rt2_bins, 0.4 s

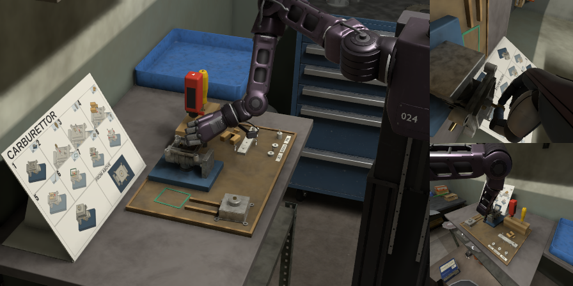R 111 -583 1024, -7 -87 -48, 100 -7 0, 1, tips 15 29 90, 15 46 92, 6 37 57, -8 35 51, -18 34 46. Base. Camera 1548 127 2002, -78 -34 -53, -41 91 1

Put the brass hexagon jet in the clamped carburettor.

0 127 128 125 128 128 128 255 128 128 128 128 128 128 128 128 128 128 128 128 128 128 128 128 128 128
